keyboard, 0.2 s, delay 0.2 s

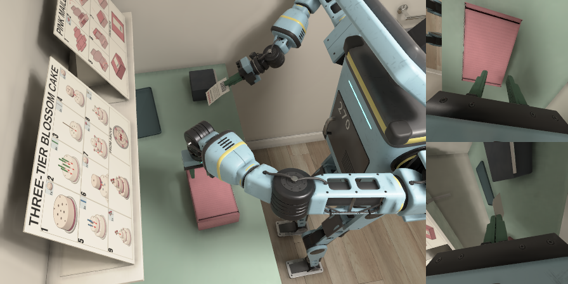R 55 1021 980, -83 53 -16, 52 85 8, 0. L -46 1012 566, -3 100 -1, -97 -3 -23, 42. Base. Camera 1184, 0 83 56, 100 0 0

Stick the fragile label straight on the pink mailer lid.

R> a3 r1 s47 x1
